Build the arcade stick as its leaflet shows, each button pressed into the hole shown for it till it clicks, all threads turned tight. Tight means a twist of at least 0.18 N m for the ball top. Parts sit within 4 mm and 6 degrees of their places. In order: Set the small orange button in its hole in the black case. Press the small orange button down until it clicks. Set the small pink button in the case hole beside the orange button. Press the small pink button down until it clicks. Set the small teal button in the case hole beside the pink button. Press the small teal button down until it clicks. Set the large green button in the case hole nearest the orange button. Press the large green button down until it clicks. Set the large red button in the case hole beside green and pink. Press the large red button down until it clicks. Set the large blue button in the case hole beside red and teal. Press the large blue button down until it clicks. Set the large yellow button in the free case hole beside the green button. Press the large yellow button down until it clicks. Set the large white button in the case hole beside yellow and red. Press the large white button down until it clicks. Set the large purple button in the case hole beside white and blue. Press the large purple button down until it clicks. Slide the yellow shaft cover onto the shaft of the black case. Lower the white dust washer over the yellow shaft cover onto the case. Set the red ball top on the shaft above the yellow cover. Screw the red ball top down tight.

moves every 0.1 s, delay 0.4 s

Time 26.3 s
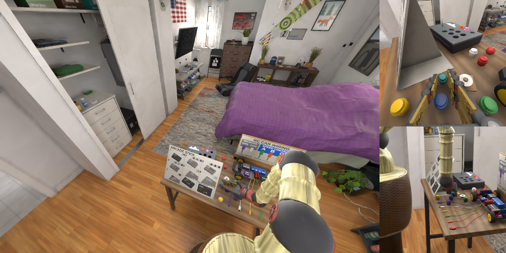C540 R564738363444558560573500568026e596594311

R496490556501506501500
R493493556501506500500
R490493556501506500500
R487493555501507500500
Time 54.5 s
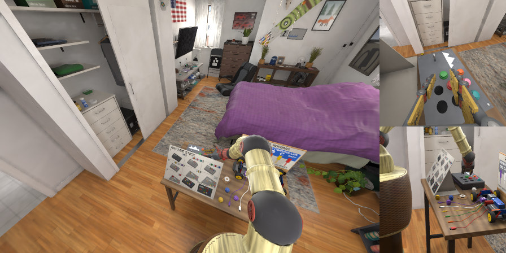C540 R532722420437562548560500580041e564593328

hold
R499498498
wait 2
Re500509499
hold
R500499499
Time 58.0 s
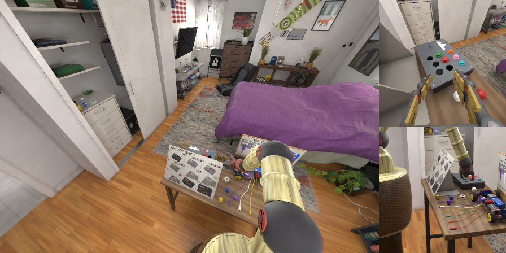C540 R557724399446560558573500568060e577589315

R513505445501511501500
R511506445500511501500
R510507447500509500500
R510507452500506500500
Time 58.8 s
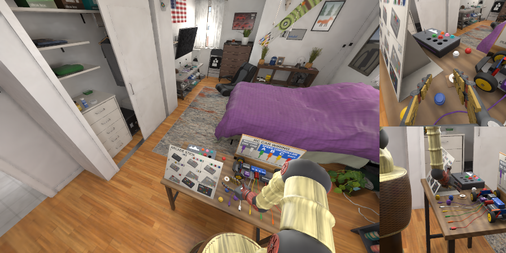C540 R571730357464558573590500544060e587586293

R499499499
hold
R499500499500500500487
R498505501
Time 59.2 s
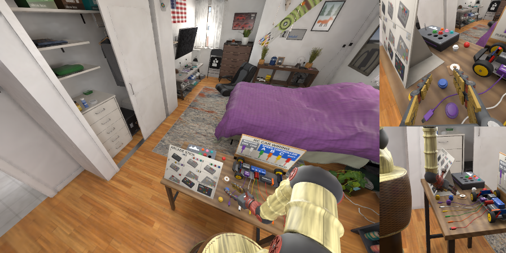C540 R573731351465558573590500543060e589587291

R496512503
R496516502
R498516501
R499514499
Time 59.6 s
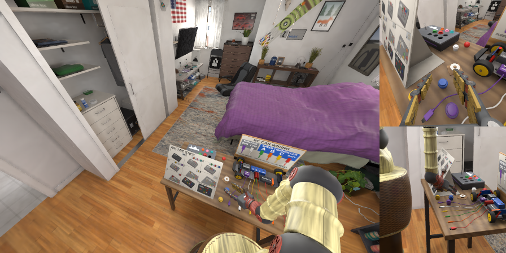C540 R572732351465559573590500543060e590588291

R499512498500501499478
R500507499
R499502499500500500500
R499499499
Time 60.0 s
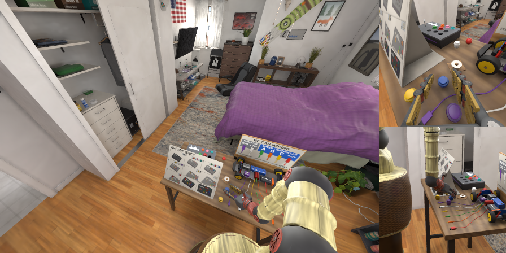C540 R571740351464558573590500544047e591595294

hold
hold
R499491503500500500495e492493497
R498482508e486485495
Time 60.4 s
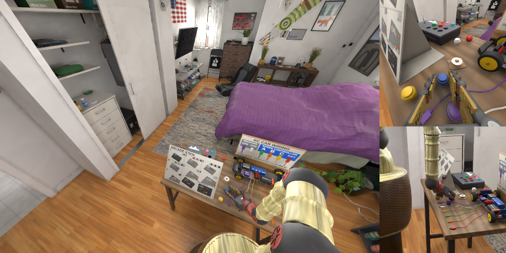C540 R571742351465558573590500543033e591597295

R497473519
R496470530500499500500
R494474540500497500500
R493480546500495500500
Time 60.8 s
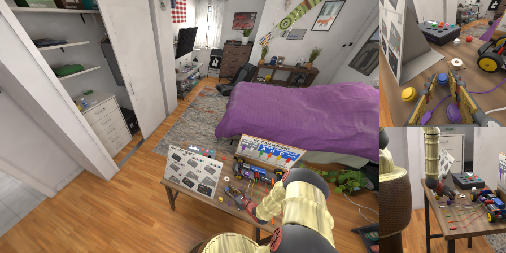C540 R571739353465559573590500543033e588594293

R493486549501494500500
R493490550501495500500
R491492549501495500500
R488492549500495500500
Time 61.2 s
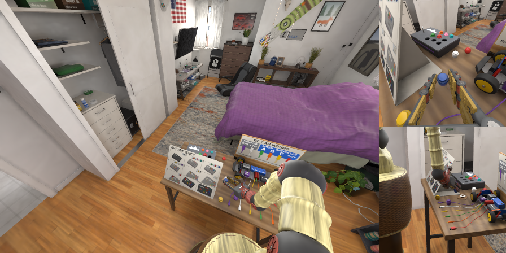C540 R569729369462559571589500547032e582587298

R484492548500495500500
R480492546501495500500
R475492543501495500500
R472493541501496500500
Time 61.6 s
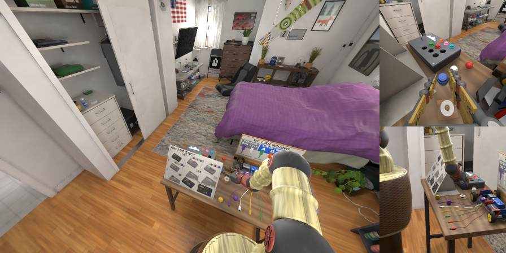C540 R565726390457559568584500554032e579588307

R470495537501496500500
R472498532500497500500
R480500523
R488501514
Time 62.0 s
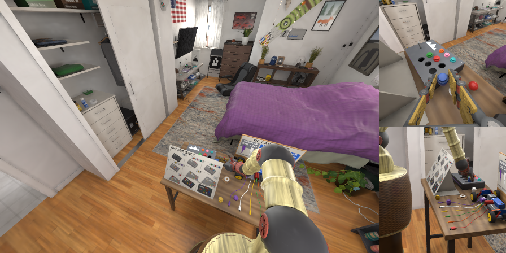C540 R556724409452559565580500560032e573591316

R495500506501500500500
hold
hold
hold
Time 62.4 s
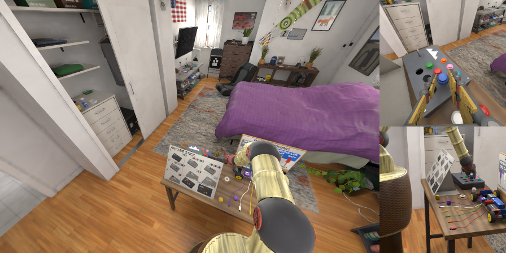C540 R547724419450559563579500562032e568594321

R500504499
R500509500
R500511500
R500509499
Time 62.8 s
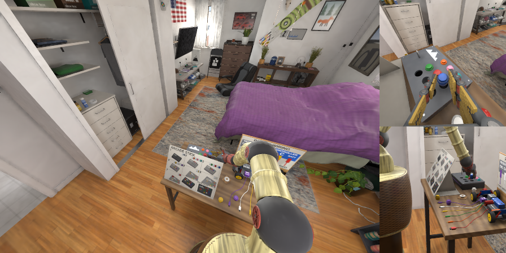C540 R546724420450559563578500562032e568595322

R500504498
R500500498500500500510
R499498499500500500509
R500499499
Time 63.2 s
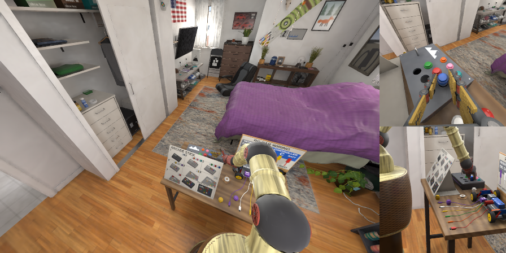C540 R546729420450559563578500562032e568598323

hold
hold
hold
R499497499
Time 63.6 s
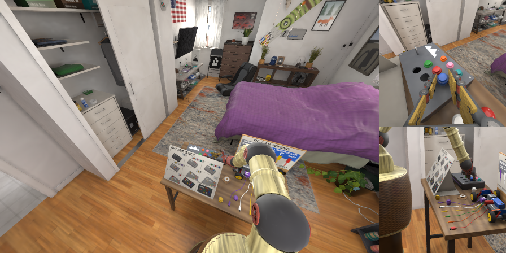C540 R547729420450559564579500562032e568599324

R499491499
R497485498500499500500
R490486493500495500500
R484493488500491500500
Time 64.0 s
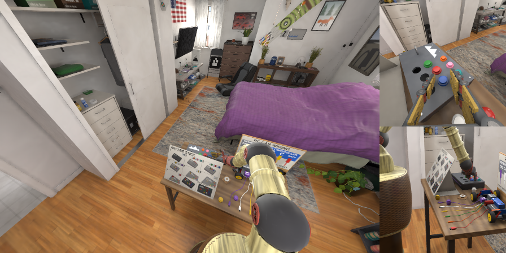C540 R547729420450559564579500562042e568598323

R486500490500492500500
R492504494
R497507496500498500500
R499509496
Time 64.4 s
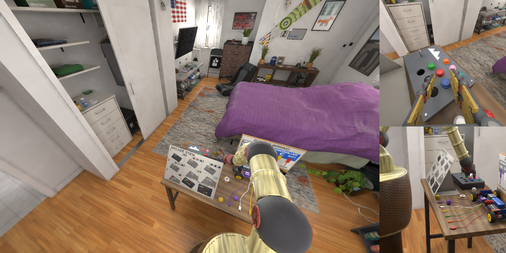C540 R543725418446559560574500567042e568595323

R499514495
R499517494
hold
R498516494
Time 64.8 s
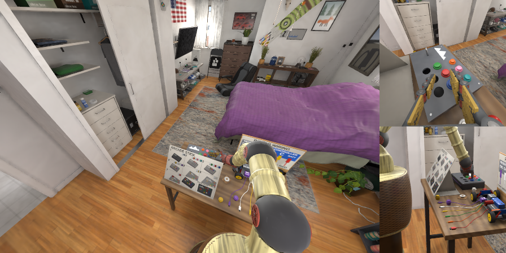C540 R541726417444558559571498570042e567596324

R498516494
hold
hold
hold
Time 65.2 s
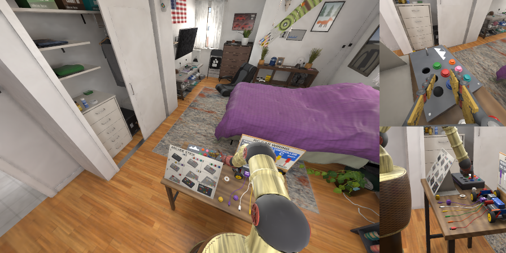C540 R541727419444557560571496570042e568598325

hold
R500508488
R505501482495500501518
R515495470
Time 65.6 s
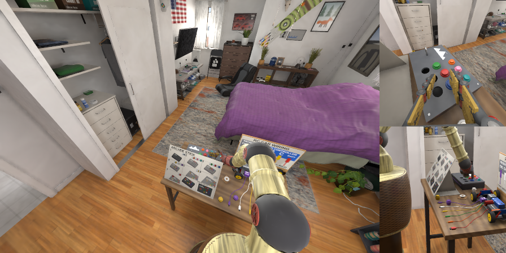C540 R541727419444557561572496570042e568598325

R524489460495501501500
R530485457497501500500
R531491456
R531499455498500499500
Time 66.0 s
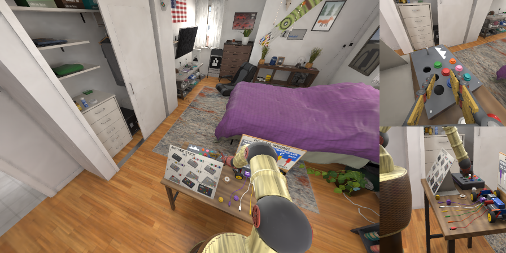C541 R544727411444558559571498570042e570595320

R530503456498499499500
R528504454498499499500
R525504451498500499500
R519504449498500498500
